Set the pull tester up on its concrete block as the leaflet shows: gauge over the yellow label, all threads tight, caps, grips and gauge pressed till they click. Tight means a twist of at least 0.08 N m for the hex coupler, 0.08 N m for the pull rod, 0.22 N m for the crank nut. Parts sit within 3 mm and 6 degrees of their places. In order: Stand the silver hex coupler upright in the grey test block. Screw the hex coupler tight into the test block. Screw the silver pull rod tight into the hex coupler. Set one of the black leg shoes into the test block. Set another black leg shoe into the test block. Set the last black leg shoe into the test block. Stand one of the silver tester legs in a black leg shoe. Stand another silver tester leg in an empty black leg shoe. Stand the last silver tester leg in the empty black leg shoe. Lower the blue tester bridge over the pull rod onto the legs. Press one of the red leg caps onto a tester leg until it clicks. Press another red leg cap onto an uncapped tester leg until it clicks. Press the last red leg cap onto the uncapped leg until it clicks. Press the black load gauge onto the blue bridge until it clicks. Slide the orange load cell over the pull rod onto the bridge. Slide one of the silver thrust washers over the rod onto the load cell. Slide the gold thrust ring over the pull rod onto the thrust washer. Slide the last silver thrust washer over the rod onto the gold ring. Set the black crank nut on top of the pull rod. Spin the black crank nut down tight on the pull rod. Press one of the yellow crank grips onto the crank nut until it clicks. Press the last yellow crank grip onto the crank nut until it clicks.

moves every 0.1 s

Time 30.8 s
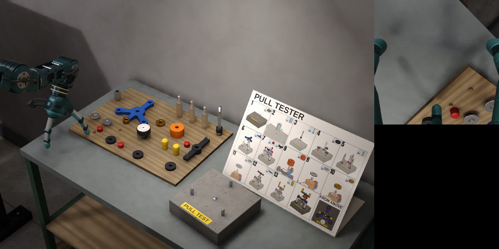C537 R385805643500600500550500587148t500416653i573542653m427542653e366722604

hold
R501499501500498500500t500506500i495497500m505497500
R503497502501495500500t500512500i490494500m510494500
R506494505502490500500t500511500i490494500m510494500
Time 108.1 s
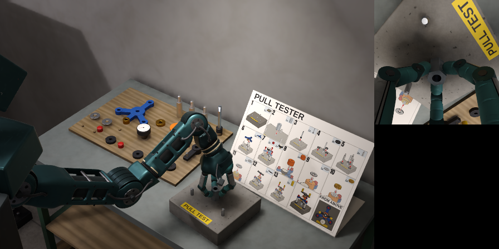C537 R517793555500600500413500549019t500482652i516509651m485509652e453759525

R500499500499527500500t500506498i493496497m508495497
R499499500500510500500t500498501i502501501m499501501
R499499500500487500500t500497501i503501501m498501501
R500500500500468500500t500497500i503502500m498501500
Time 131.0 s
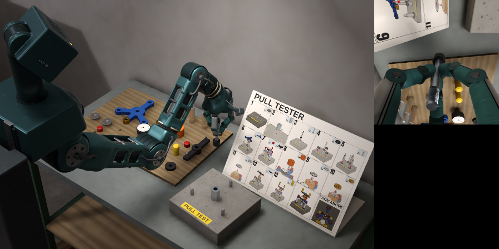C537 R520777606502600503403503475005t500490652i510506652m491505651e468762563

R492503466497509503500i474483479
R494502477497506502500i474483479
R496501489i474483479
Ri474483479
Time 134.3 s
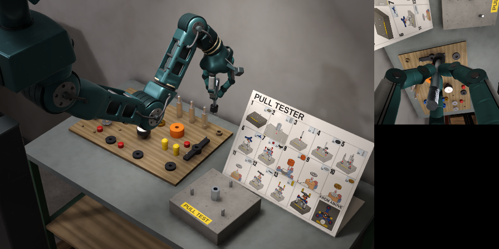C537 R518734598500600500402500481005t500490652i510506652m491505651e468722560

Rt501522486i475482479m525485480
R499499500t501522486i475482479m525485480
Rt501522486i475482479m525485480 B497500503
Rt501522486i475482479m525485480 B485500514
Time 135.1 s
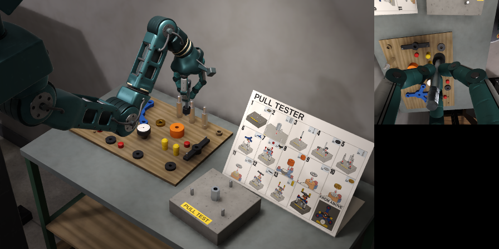C537 R493734595500600500405500470005t500490652i510506652m490505651e451722553

Rt501522486i475481479m525485480 B464499532
Rt501522486i475481479m525485480 B481499518
R508505505t501522486i475481479m525485480
Rt501522486i475481479m525485480
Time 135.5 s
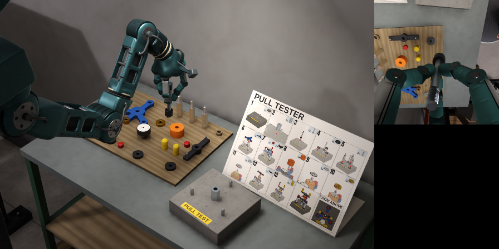C537 R484734592500600500406500465005t500490652i510506652m490505651e441722547

Rt501522486i475481479m525485480
Rt501522487i475481479
Rt501522487i475481479
Rt501522486i475481479m525485480
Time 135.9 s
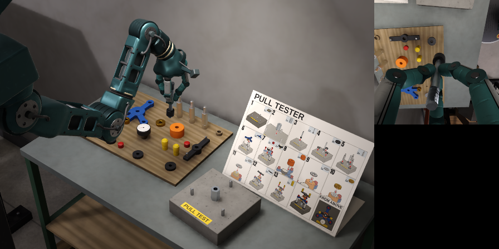C537 R484734593500600500406500465005t500490652i510506652m491505651e441722547

R501499500t501522486i475481479m525485480
Rt501522486i475481479m525485480
Rt501522487i475481479m525485481
Rt501522487i475481479m525485481
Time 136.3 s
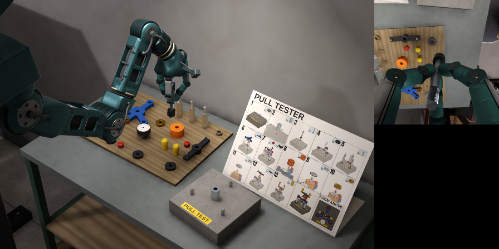C537 R485735593500600500406500465005t500490652i510506652m490505651e441722547

R500499497t501522487i475481479m525485481
R506503492t501522487i475481479m525485481
R515510486500502500500t501522486i475481479m525485481
R526518477500503500500t501522486i475481479m525485481
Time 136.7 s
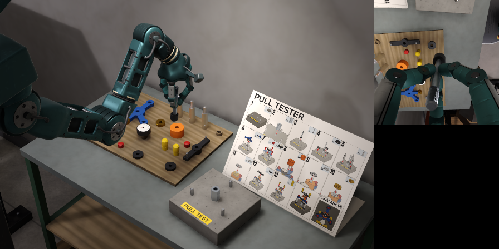C537 R488736590500600500406500466005t500490652i510506652m490505651e443723545

R533524470500503500500t501522486i475481479m525485481
R536527464500503500500t501522486i475481479m525485481
R535528460500504500500t501522486i475481479m525485481
R533527458500504500500t501522486i475481479m525485481
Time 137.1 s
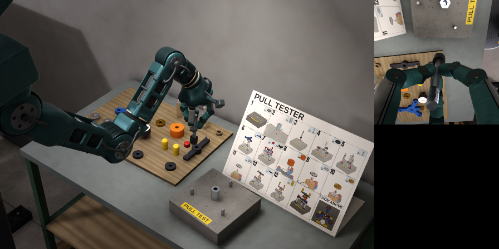C537 R504749574500600500404500472005t500490652i510506652m490505651e447729534

R531527458501504499500t501522486i475481479m525485481
R528526460500503499500t501522486i475481479m524485481
R524524463500503500500t501522486i475481479m524485481
R518518471t501522486i475481479m524485481
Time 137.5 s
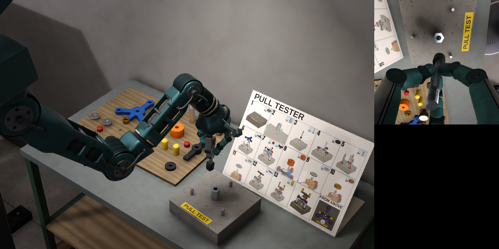C537 R515760558499600500403499476005t500490652i510506652m490506651e450734523

R511511480500502499500t501522486i475481479m524485481
R504504491t501522486i475480479m524485481
Rt501522486i475480479m524485481
Rt501522486i475480479m524485481
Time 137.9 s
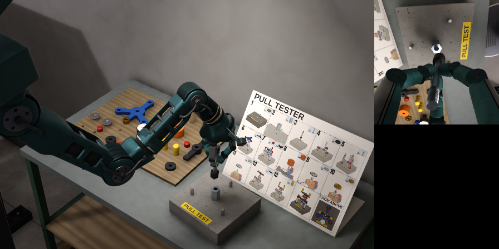C537 R517762554500600500403500478005t500490652i510506652m490506651e450735520

Rt501522486i475480479m524485481
R500502500t501522486i475480479m524485481
R500508500502500498500t501522486i475480478m524485481
R499514499504500496500t501522486i475480478m524485481
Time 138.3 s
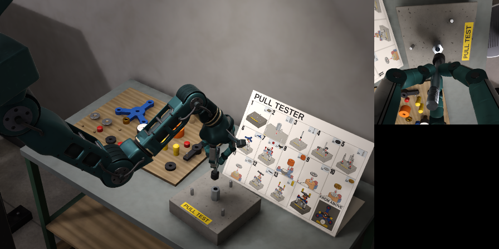C537 R517764554502600502403503477005t500490652i510506652m490506651e449736519

R498518499505500494500t501522486i475480478m524485481
R498519499504500494500t501522486i475480478m524485481
R499516500503500496500t501522486i475480478m524485481
R500513500t501522486i475480478m524485481
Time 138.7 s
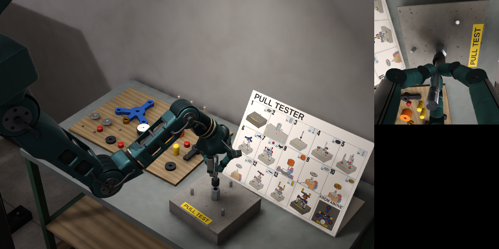C537 R517771554509599507403510478005t500490652i510506652m490506651e443741515

R500511500t501522486i475480478m524485481
R500508500500503500500t501522486i475480478m524485481
R499504500500511500500t501522486i475480478m524485481
R499503500500521500500t501522486i476481479m524485481
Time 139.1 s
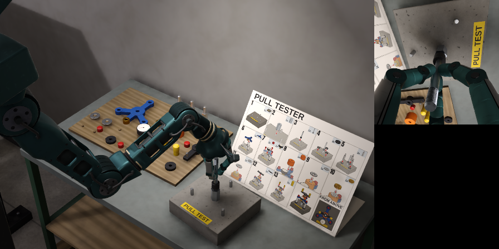C537 R517774554510599507402511484005t500490652i510506651m490506651e442742515

R499503500500529501500t501522486i475480479m524485481
R499503501500534501500t501522486i475480479m524485481
R499503501499538501500t501522486i476480479m524485481
R498503501499539500500t501522486i476481479m524485481
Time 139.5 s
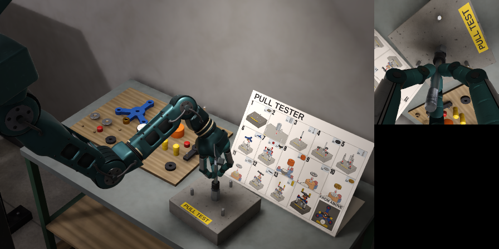C537 R517774554512599501407510536005t500490652i510506651m490506651e444739521

R498503501499538500500t501522486i476481479m524485481
R498503501500536501500t501522486i476480479m524485481
R499503501500531501500t501522486i476480479m524485481
R499502501499524501500t501522486i476480479m524485481
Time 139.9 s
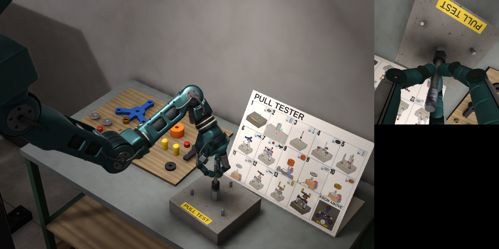C537 R517774554511599496434510575005t500490652i510505651m490506651e449732528

R498500501499513501500t501522487i476481480m524485482
R498498501500505501500t501522486i476480479m524485481
Rt501522486i476480479m524485481
Rt501522486i476480479m524485481
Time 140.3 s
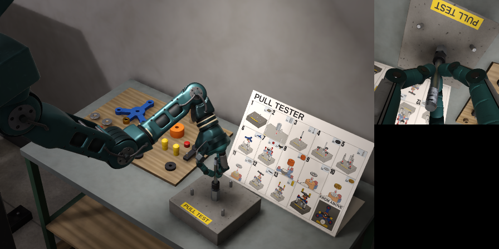C537 R517774554510599495440510579005t500489652i509505651m490506651e450730530

Rt501522486i476480479m524485481
Rt501522486i476480479m524485481
R499499501t501515492i483487488m516490489
R500499501t500504498i496497498m504497498
R501499501501500501500t500499500i501500500m499500500
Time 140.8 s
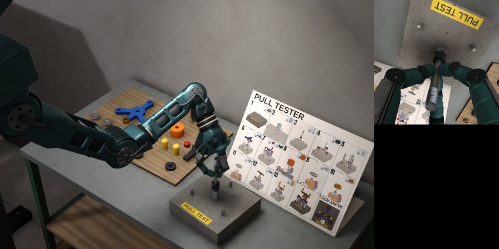C537 R517774555510599495440510579007t500489652i510506652m490506652e451729530

R502500501503500506500t500499500m499501500
R502501500505495510500t500499499i501501499m499501499
R501501500503481508500t500498499i501501499m498501499
R501501500501467503500m498501500
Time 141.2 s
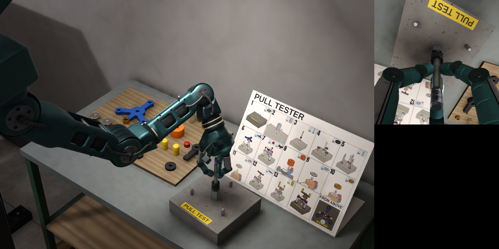C537 R517774555500600500431500572011t500486652i513507652m489507651e453728529

R500500500500459500500i501501500
R499499499500456499500
R499499499500455499500
R500500499500455500500t500502501i498499501m501499501
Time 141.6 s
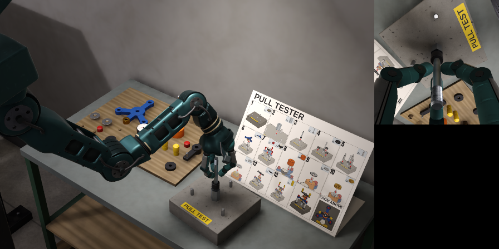C537 R517774555500600500402500518014t500485652i514508652m487507651e448735522

R501501499500456500500t500503501i497498501m502499501
R501501499500467500500t500504501m503498501
R500500500500498500500t500501500i498499499m501499500
R499500500501529500500t500506496i490494494m509495494
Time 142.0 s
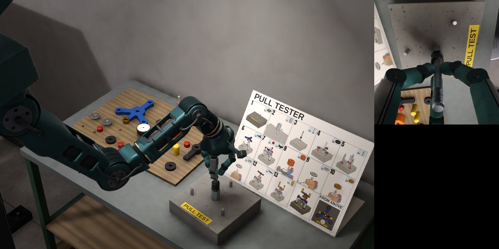C537 R517774555500600499402500479010t500488653i512507653m488507653e447738518

R499501501500549500500t500512493i484490489m516491489
R500500501500557500500t500513492i483490489m517490489
R500499501500560500500t500516490i479488485m520488486
R500499501500561500500t500518489i477487483m522487484
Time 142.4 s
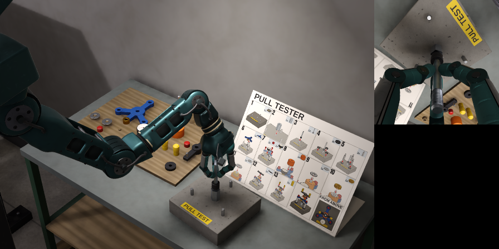C537 R517774555500600501410499543006t500489651i510506651m490506651e451732526

R500499501499561500500
R500499502499554500500t500512493i484491490m515491490
R500498501499536500500t500503499i496498498m504498498
R500498501499512500500t500499500i501500500m499500500
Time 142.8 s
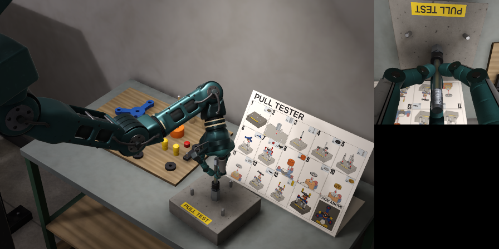C537 R517774554500600500472500596007t500489651i511506651m490506651e459720532

R500499502500481501500t500499500i501501500m499501500
R500499502500457501500t500498500i501501500m498501500
R499500500500444500500t500500499
R499500499500441500500t500500499i500500499
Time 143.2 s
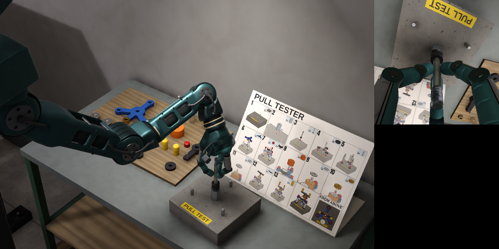C537 R517774555499600500430499571012t500486652i513507652m488507651e453728529

R499500499500440500500
R500500499500440500500t500498501i498499501m501499501
R500501499500441499500i502501501m502499501
R500500499501454499500t500498501m503498501
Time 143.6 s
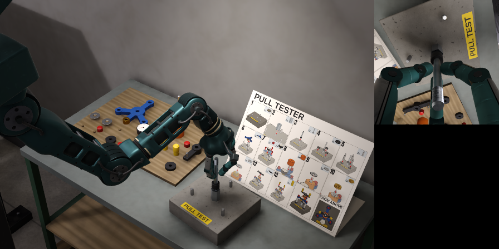C537 R517774555499600499400499493013t500485652i513508653m488507652e447737520

R500500499501490499500t500504498i494496496m505497497
R500501499500526500500t500514494i482490490m515491490
R500501500500549501500t500520489i474485483m524486482
R500500501500557500500t500518490i476486483m523487482
